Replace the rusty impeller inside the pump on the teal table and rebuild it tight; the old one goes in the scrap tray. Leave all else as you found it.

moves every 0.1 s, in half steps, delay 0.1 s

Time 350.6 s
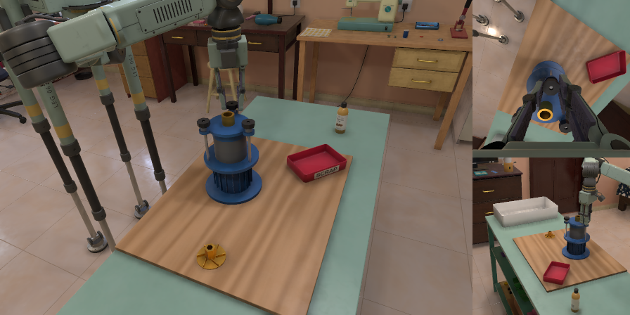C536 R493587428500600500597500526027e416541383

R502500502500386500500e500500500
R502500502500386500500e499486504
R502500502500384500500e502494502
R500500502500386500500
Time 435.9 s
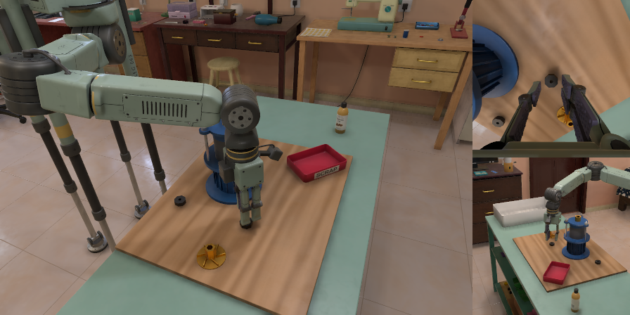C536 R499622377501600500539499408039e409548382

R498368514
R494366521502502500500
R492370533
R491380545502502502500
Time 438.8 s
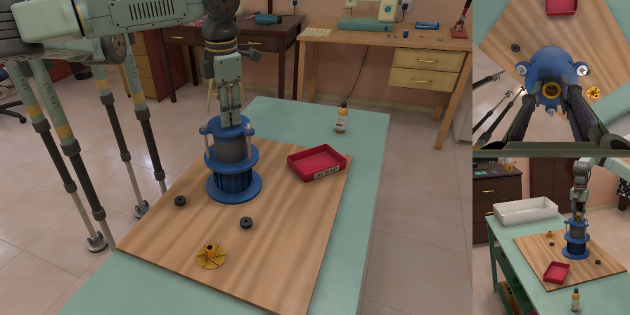C536 R491589413500600500536500407029e405531386

hold
hold
hold
hold
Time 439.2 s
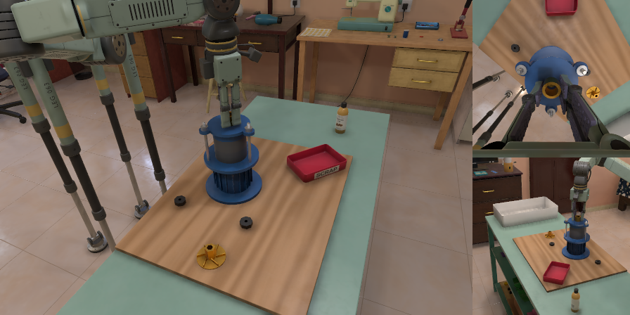C536 R491589413500600500536500407029e405531386

hold
hold
R500486500
R500470500
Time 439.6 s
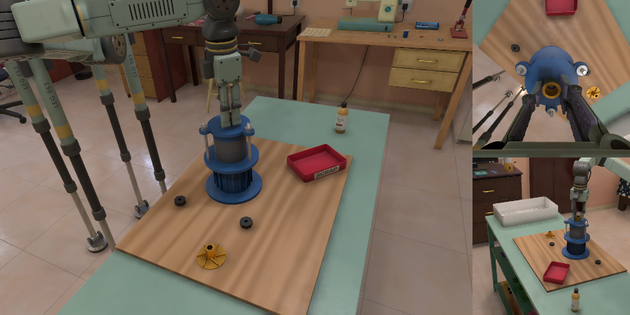C536 R491589413500600500536500407029e405530386

R500448500
R502436498
R513422492
R529424483
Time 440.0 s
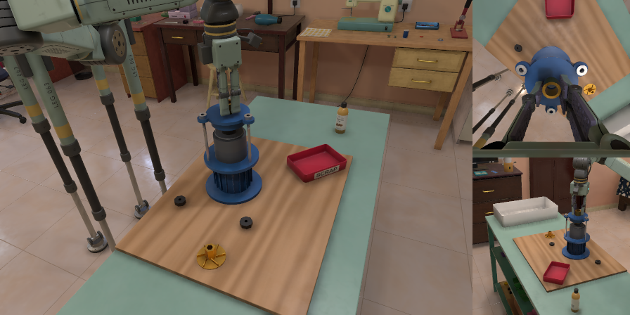C536 R491579413500600500536500407029e405527387

R557444465
R579470450
R591490442
R588500444
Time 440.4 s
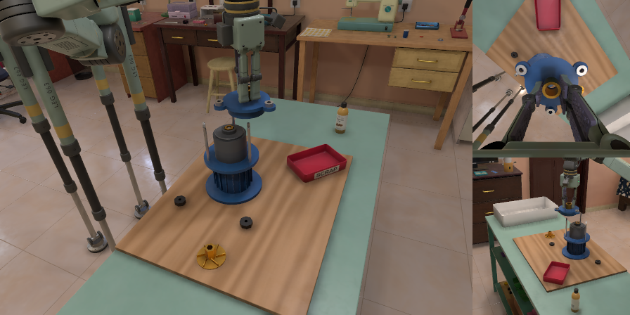C536 R506570403500600501536501407029e418524389

R586516445
R577538452
R559564461
R543582471
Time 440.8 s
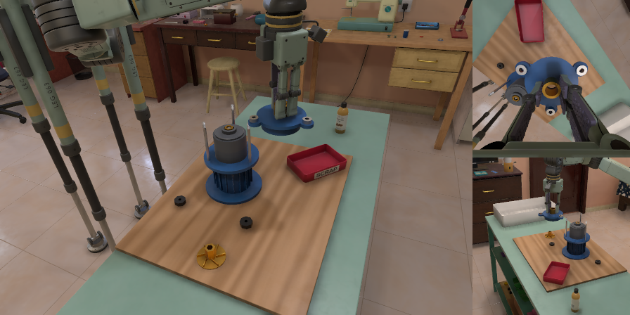C536 R521577394500600501536501407029e430528391

R527596482
R518602489
R509606495
R502604500
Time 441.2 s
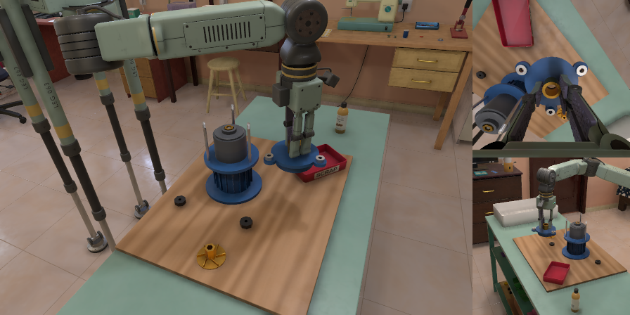C536 R527598390500600500536500407029e436538389

R500602502
R500600500
R500584502
R498562502
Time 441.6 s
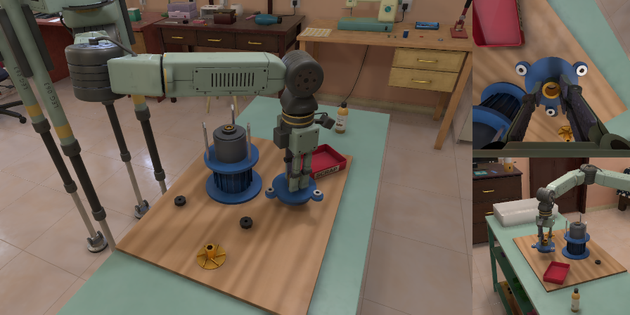C536 R527623390500600500536500407029e437552387

R498538502
R498522500
R500506500
hold
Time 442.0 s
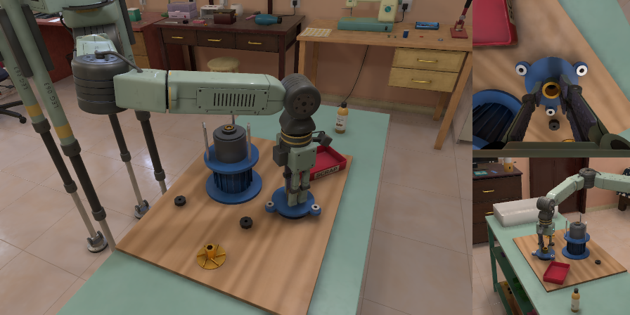C536 R527630390500600500536500407029e437555387

hold
R500502502500500500514
hold
hold
hold
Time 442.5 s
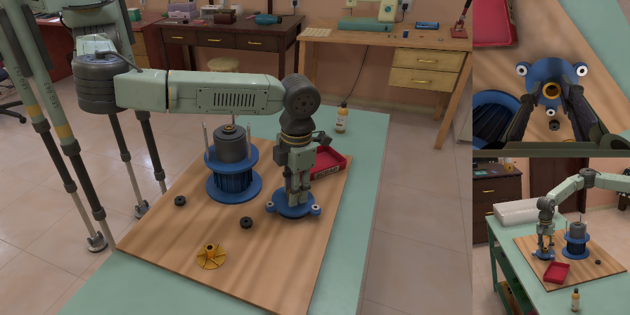C536 R527630390500600500536500407040e437555387

hold
hold
R498494500
R500482500
R500460500
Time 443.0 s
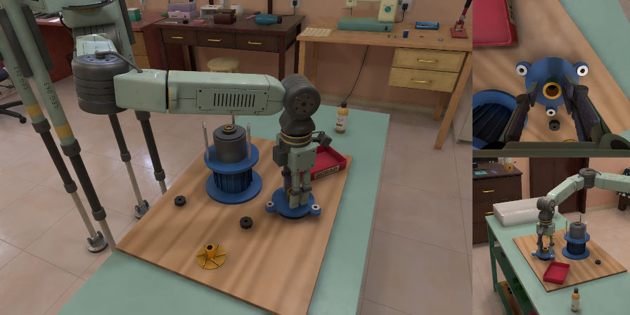C536 R527629390500600500536500407043e437555387

R500436500
R496410501500500500505
R491388505
R484378512
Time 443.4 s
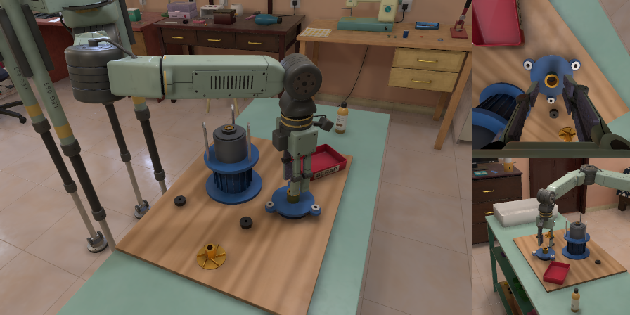C536 R526614391501600500536500407045e435546387

R473378518
R459390526
R448404534
R434422544
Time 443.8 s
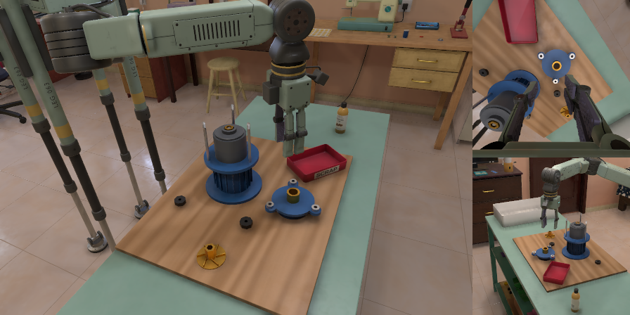C536 R520590395501600500536499407048e428533388

R423442550
R414464557
R407486562
R412510556
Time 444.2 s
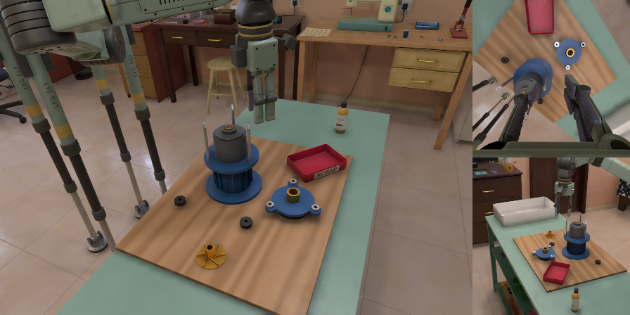C536 R503579406501600499536499407048e412526388

R437534540
R464548524
R484554512
R495540503
